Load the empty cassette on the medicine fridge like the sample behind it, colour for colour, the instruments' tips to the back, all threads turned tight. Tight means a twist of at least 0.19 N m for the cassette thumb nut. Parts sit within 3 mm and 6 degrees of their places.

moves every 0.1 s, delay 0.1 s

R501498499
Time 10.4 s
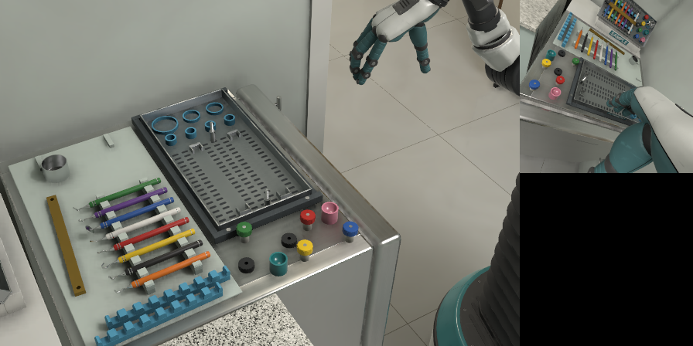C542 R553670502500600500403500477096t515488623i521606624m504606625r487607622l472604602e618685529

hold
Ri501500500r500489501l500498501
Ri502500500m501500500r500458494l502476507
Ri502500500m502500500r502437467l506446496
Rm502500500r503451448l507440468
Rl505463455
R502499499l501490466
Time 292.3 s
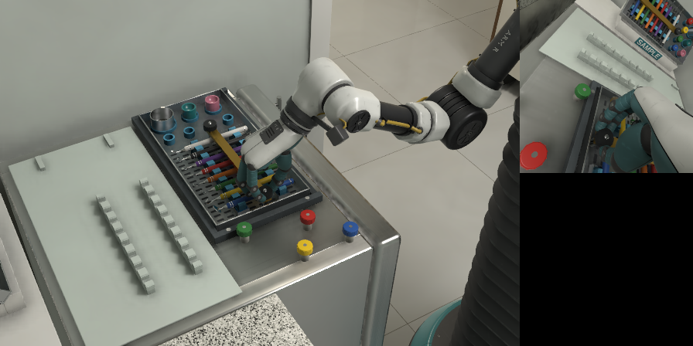C542 R498715476497600498403497475013t506531622i525556624m505562625r490540560l479539554e588704512

R500497502501507500500
Rt519527489r500501498l500501498
Rt520527489m497481490r500501498
hold
Rt513517495i497493497m497488494
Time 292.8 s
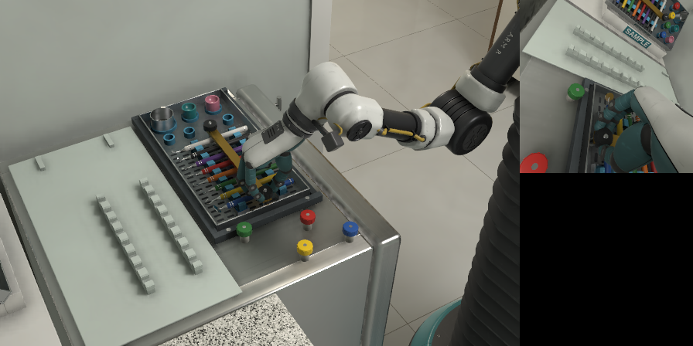C542 R498715476497600499402497480013t507531623i526557624m509562625r490541557l479540552e589703510

Rt502503499i499499499m500498499r500500501l500500501
Rt499498500i500502500m501502500
Rt500496500i500504500m502503500
Rt501496500i500505500m501504500
hold
Rt500499500
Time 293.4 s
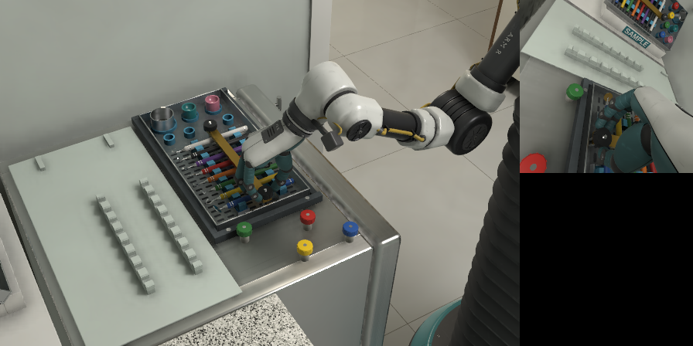C542 R498715477497600499402497481022t506526623i526561624m510567626r490541558l478540553e588703510

Rt503500501i500503501m499500500r500500502l500500502
Rt506501501i499503501m498499500r500499504l500500503
Rt506501501i498503501m497499500r500499504l500500503
Rt505501501r500500504l500500503
hold
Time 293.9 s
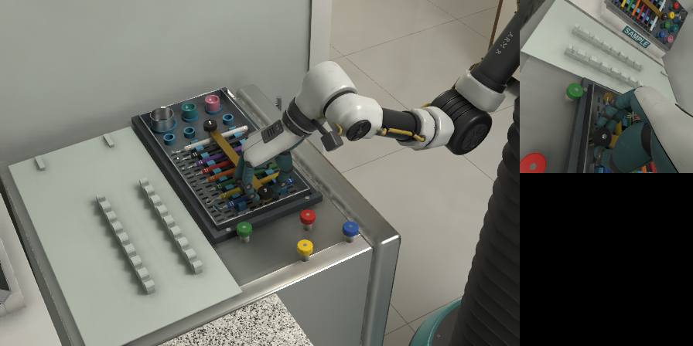C542 R498715477497600500402497481025t512526624i524565625m507567626r490540563l478540556e588703510

Rt503501500i500501500r500500502l501499503
hold
R501498500500498500500l500499501
R501498500500490500500t501502500
R501498500500476500500
R501498500500465501500l501500500
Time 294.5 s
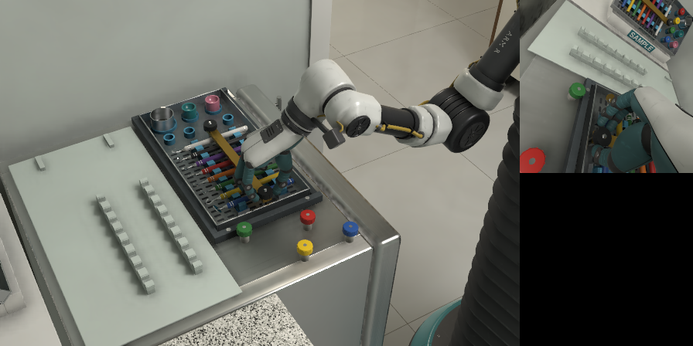C542 R498715476497600499406497465025t515526624i524566625m506567626r491540565l478539559e587703515

R501498500499460501500t500502500
R501498500499459500500
R501498500500459500500t499502500
R501497499500464500500t500501500i500496500m500494500r500500501l500500501
R501497499499474500500t499500500
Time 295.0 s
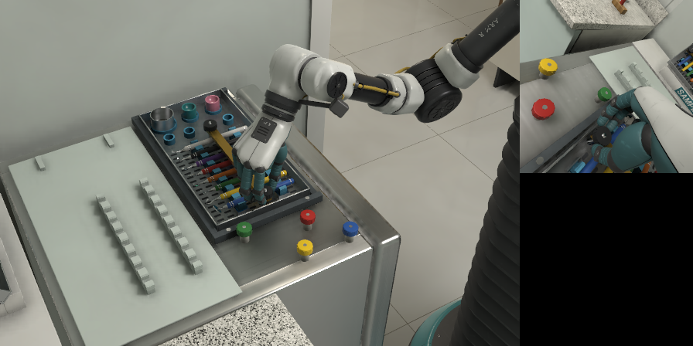C542 R498715477498600498452497413023t515527625i524565625m506566626r491540565l479539559e576697530

R501497499499485500500i500495500m500494499
R502498499499496500500i500495500m500494499
R501498500500508500500t500502500i500499500m500499500
R502498500500524500500t501513497i499496499m500496498r499500499l500500499
R502498500500535500500t502524492i498491496m499491495r500500497l500500497
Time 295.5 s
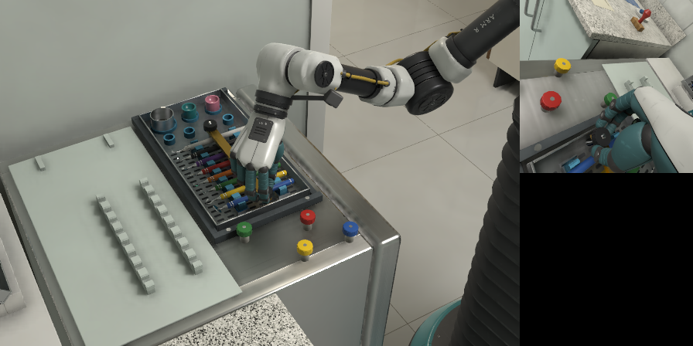C542 R498715477498600497449497414019t514527625i524562626m507561626r490540566l479539560e576697530

R502498499500540500500t504533487i497486494m499485492r500500497
R501498499500541500500t507531488m499484492r500500497l501500497
R500497499501541501500t510531488i497487495m499481491r500500497
R500497500501537501500t513530488r500500497l501501498
R500497501501526500500t515530488i498490496r500500497l500501498
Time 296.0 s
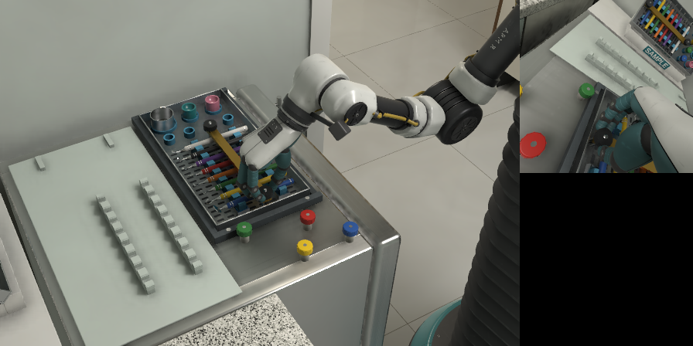C542 R498715476497600499405497468015t506530623i524557624m510563626r490540561l479540555e587703514

R500497502501515500500t518531488m495479490r500500497l500500498
Rt518531488r500501497l500500498
R501497502500502501500
Rt519531487m501481490l500501498
R500498502501501500500
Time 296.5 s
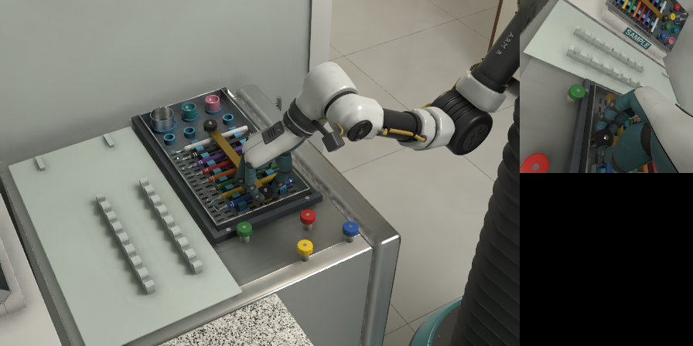C542 R498715476496600499402496480014t507530623i524557624m504562626r491541557l479540552e589704511

Rt520532487r499501499l500501499
hold
Rt519531487i496489496m500480490r499502499l500501499
Rt512519494i498493498m500488494r500501500
Rt501504499i500499499m500498499r500499500l500499500
Rt499499500i501502500m501502500l500499501
Rt500497500i500504500m500504500
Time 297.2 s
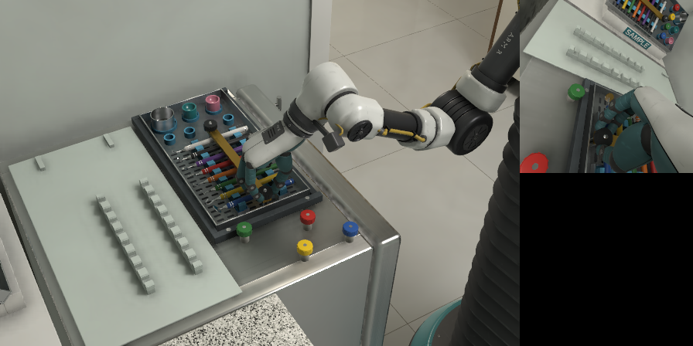C542 R498715476497600499402496480016t508529624i525558624m505562626r490541556l478541551e589703510

Rt502493500i500508500m500509500r500500502l501500501
R501498501t505493500i500511500r500499504l501498503
Rt505496501i499509501m501505500r500499507l501499505
Ri498504501m501501499
Rt502501500r500500504l500500502
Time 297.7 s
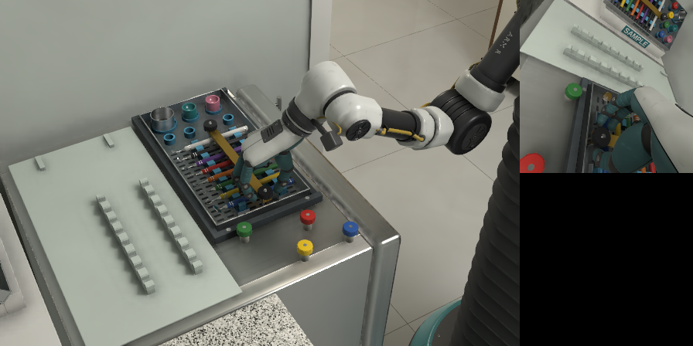C542 R498715477497600500402497481035t513521624i525571625m505571626r490540562l478539556e588703510

Rr500500502l500500502
R502494499r500500502
R502486499m501500500
R504480498500498500500t501498500i500502500m501502500l501500502
R508481495500493500500
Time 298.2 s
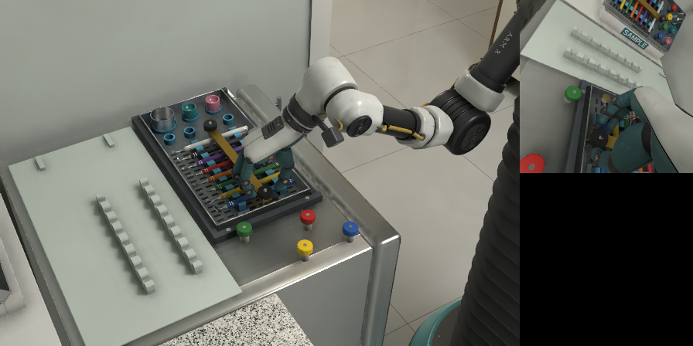C542 R498711476497600500402497480034t515522624i524571625m506571625r490540566l478539558e587702509

R514487491500487499500i500502500
R521493486501482499500
R525497483501478499500
R526498482500476499500
R524498484500478499500
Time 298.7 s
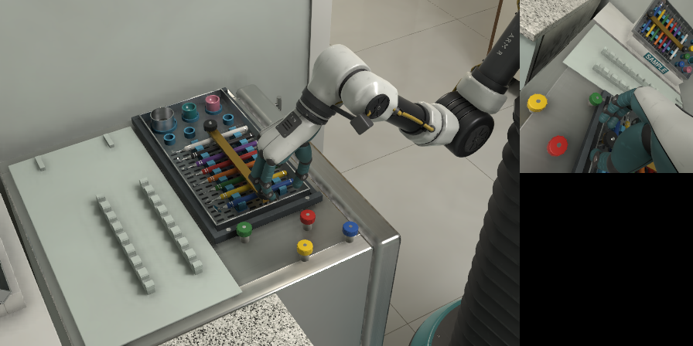C542 R508707469498600500414498449037t515521624i524573625m507573625r490540566l479539560e590704508

R521499486500481498500
R516500489500486499500
R510504494500491499500
R506506497
R503503499500499500500
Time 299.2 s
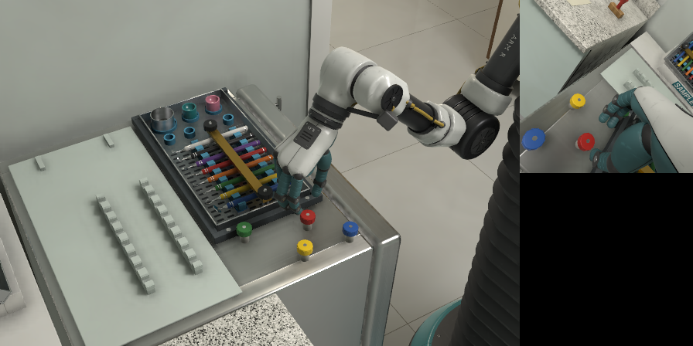C542 R516709465500600500428500431037t515521624i524573625m507573625r490540566l479539560e592705508

R501500499
hold
hold
R503504500
R504509500
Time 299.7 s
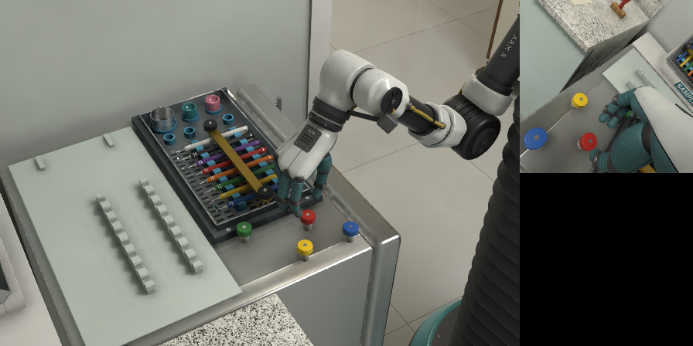C542 R516710465500600500428500431037t515521624i524573625m507573625r490540566l479539560e593705508

R504514499
R503515499500499500500t500505500i500495500m500495500
R502514500
R501509500500500500500i500495500m500495500
R501504499t500504500i500495500m500495500
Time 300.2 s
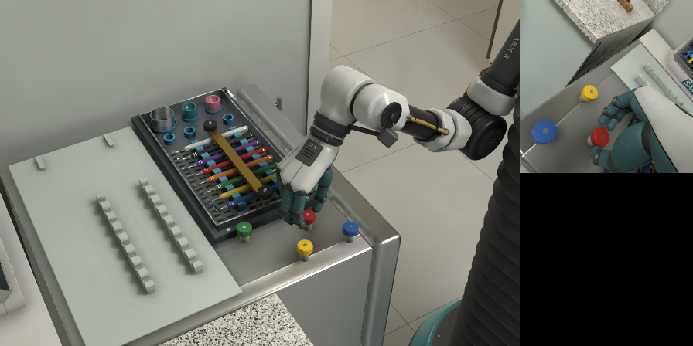C542 R516718465500600500428500430028t515525624i524568625m507568625r490540566l479539560e596707510

Ri500495500m500495500
Rt500503500i500495500m500495500
R502498500t500504500i500495500m500495500
Rt499500500i500499500m499500500
Rt500508498i499497499m499497499l500500499
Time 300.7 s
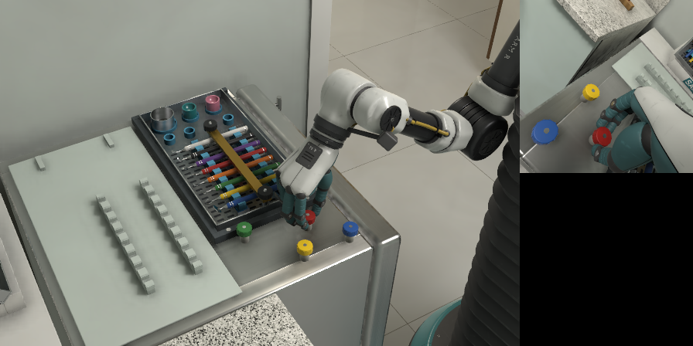C542 R517719465500600500428500431021t515527625i524562626m506563626r490540566l479539560e597707510

R501497500t501516496i499494498m499494497r500500497l500500497
R501489500t502520494i499491497m500491496
R501480500r500500497l501500497
R500472500t502519494i498489497m500489496r500500497l501501498
R499469501l501501498
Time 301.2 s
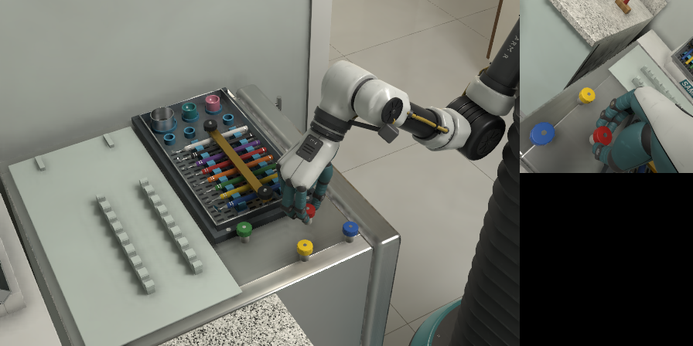C542 R516712465500600500428500431018t515530624i524562625m506562625r490540562l479540556e594706509

R493471507500502500500r500500497l500500498
R484476515500504500500
R473486526500507500500t502520494r500501497l500500498
R464495535500509500500
R458498539500510500500
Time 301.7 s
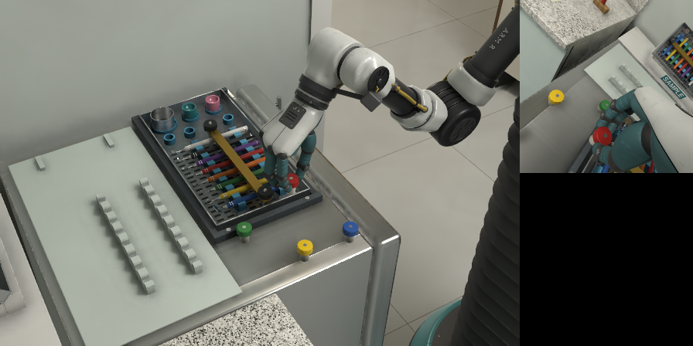C542 R505703475500600500422500437017t515529624i524561626m506562625r490540558l479540553e581700519

R455498542500510501500r500501499l500501498
R455498542500511501500
R455498542500511501500
R455498542500511501500r499501499l500501500
R454497543500511501500
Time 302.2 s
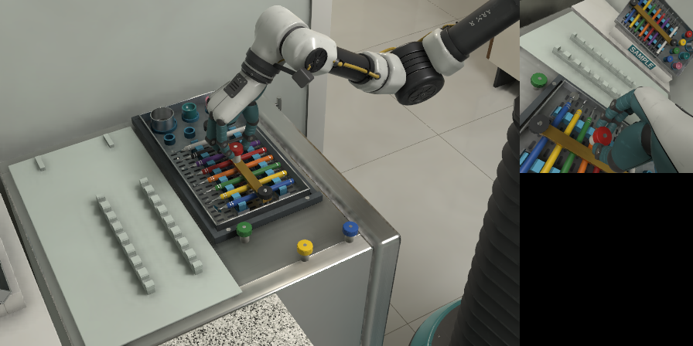C542 R480703497500600500411500454017t515529624i524561626m506562625r490541557l478541551e568689535

R454498543500511501500
R455498542500511501500
R457498540501510501500
R460499537501510502500
R470510528501507502500
